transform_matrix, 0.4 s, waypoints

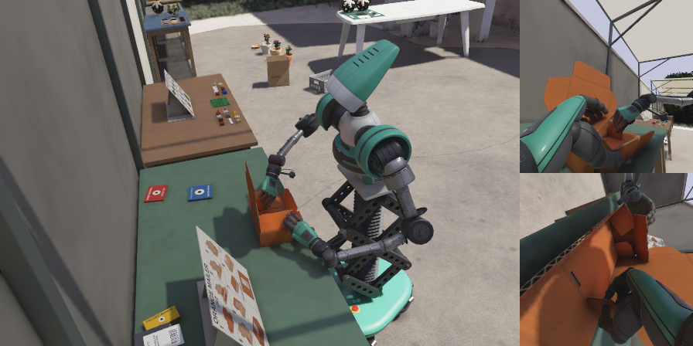R 442 -116 32, 60 -1 -80, 5 100 2, 0, tips 16 34 107, 20 48 106, 6 45 63, -10 43 56, -22 42 50. L 340 111 89, -4 -95 -31, -62 27 -74, 74, tips 15 -2 124, 21 -91 126, 4 -91 126, -12 -94 121, -27 -91 108. Base. Camera 722 1332 1122, -16 -83 -53, -97 24 -8
right matrix: -0.795 0.049 0.604 0.442 0.053 0.999 -0.012 -0.116 -0.604 0.023 -0.797 0.032; gripper: 0.000; thumb: 0.016 0.034 0.107; index: 0.020 0.048 0.106; middle: 0.006 0.045 0.063; ring: -0.010 0.043 0.056; little: -0.022 0.042 0.050
left matrix: -0.782 -0.621 -0.042 0.340 -0.160 0.266 -0.951 0.111 0.602 -0.737 -0.308 0.089; gripper: 0.074; thumb: 0.015 -0.002 0.124; index: 0.021 -0.091 0.126; middle: 0.004 -0.091 0.126; ring: -0.012 -0.094 0.121; little: -0.027 -0.091 0.108
base: 0.000 0.000 0.000

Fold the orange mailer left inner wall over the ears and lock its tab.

right matrix: -0.803 0.047 0.594 0.441 0.050 0.999 -0.012 -0.115 -0.594 0.020 -0.804 0.022; thumb: 0.020 0.050 0.095; index: 0.024 0.030 0.091
left matrix: -0.779 -0.625 -0.050 0.367 -0.159 0.274 -0.948 0.107 0.607 -0.731 -0.313 0.087; gripper: 0.073; thumb: 0.015 -0.003 0.124; index: 0.021 -0.092 0.126; middle: 0.004 -0.091 0.125; ring: -0.013 -0.090 0.122; little: -0.028 -0.094 0.108
